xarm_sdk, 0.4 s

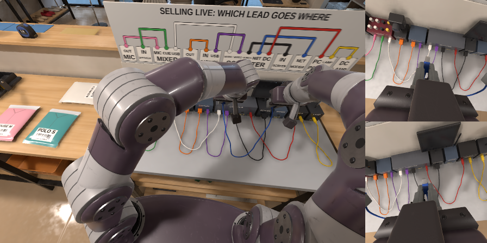R 467 -274 227, 52 1 -85, 1 -100 0, 14. L 466 -96 226, 52 0 -85, 0 -100 0, 14. Base. Camera 16 7 656, 61 7 -79, 11 -99 0
right.set_servo_cartesian([466.6, -274.5, 226.7, -179.8, -31.6, 0.4])
right.set_gripper_position(124)
left.set_servo_cartesian([466.2, -96.5, 226.2, -179.8, -31.4, -0.2])
left.set_gripper_position(124)
base.move(0.0, 0.0, 0.0)

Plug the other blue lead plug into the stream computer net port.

right.set_servo_cartesian([466.6, -270.2, 227.8, -179.9, -31.6, 0.5])
right.set_gripper_position(1)
left.set_servo_cartesian([466.1, -92.3, 226.5, -180.0, -31.4, -0.1])
left.set_gripper_position(0)
base.move(0.0, -25.7, 0.0)
